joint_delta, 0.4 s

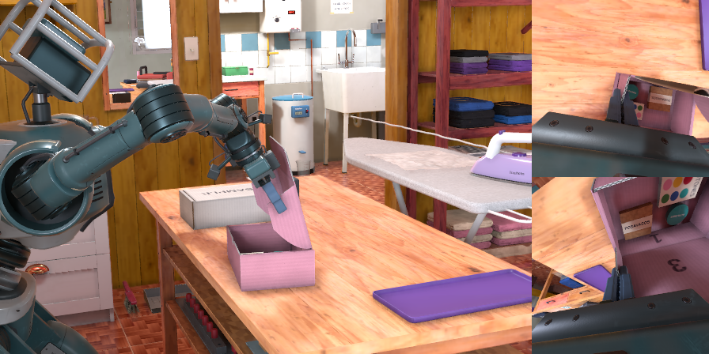R joints 126 32 -116 107 -91 67 75, 515 -119 179, 48 0 -88, 1 100 0, 2. L joints 98 33 -81 106 72 -91 70, 519 104 180, 48 0 -88, -1 -100 0, 2. Torso joints 271. Base. Camera 243 -1706 577, 15 97 -20, 99 -16 -3

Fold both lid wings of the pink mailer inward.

R520496443648279482758499 L473529456654321513664498 T499 B500500500
